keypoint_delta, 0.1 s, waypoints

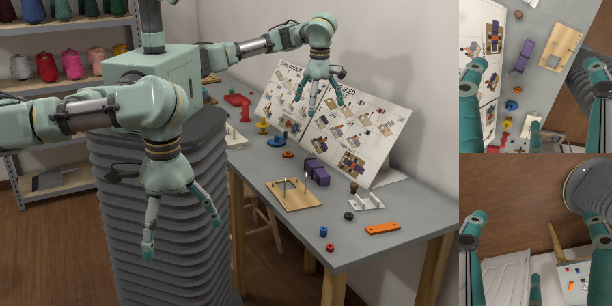R -121 442 606, 0 100 0, 37 0 93, 142, tips 0 -82 147, 71 41 147, -71 41 147. L 268 433 1231, 0 100 0, -37 0 -93, 142, tips 0 82 147, 71 -41 147, -71 -41 147. Base. Camera 732, -1 44 90, 100 3 0

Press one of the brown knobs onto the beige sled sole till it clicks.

R498500499501500501501500501 L496502507500500499500500499t500498500i498501500m502501500 B500500500
